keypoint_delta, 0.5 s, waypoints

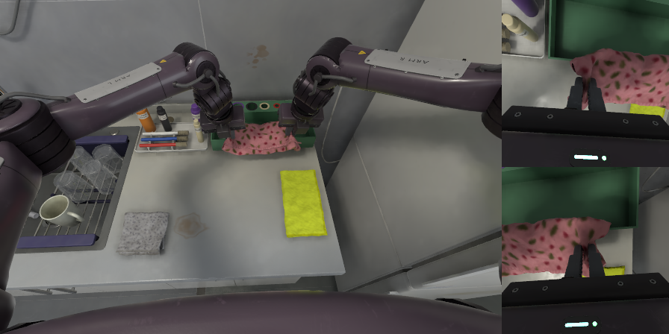R 121 537 492, -9 95 29, 100 8 5, 9. L -64 539 479, 9 95 30, 99 -11 5, 8. Base. Camera 659, 0 83 56, 100 0 0

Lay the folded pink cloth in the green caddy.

R498519586505495513496494513 L500518587493496513502495514 B500500500
